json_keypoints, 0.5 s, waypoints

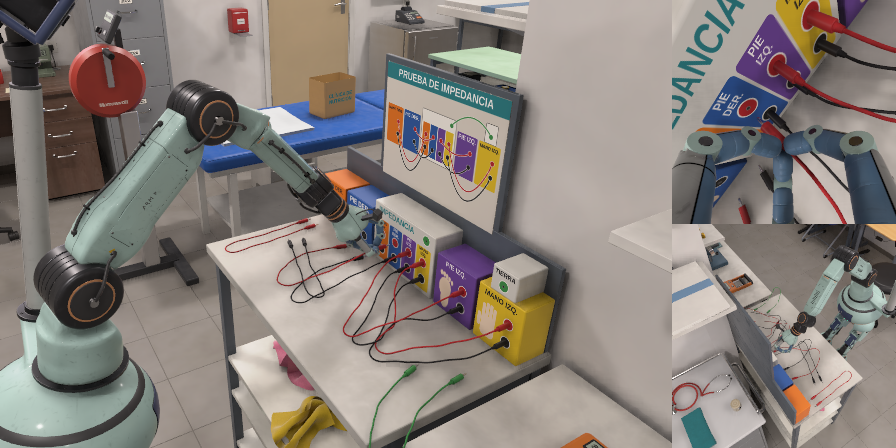R 651 82 944, 63 -13 -76, -77 -13 -62, 4, tips 0 -11 131, 9 3 133, -8 4 133. Camera -59 -963 1677, 44 77 -47, 87 -49 1
{"arm": {"points": [575.4, 97.7, 1035.7, 660.9, 83.9, 951.7, 642.1, 80.6, 936.6], "thumb": [0.0, -11.5, 130.8], "index": [9.3, 3.3, 133.4], "middle": [-8.3, 3.7, 133.3]}}

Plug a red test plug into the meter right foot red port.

{"arm": {"points": [582.1, 96.3, 1038.8, 665.4, 83.0, 953.0, 649.9, 80.3, 940.7], "thumb": [0.0, -11.3, 130.5], "index": [3.6, 2.2, 130.0], "middle": [-3.2, 1.8, 130.1]}}
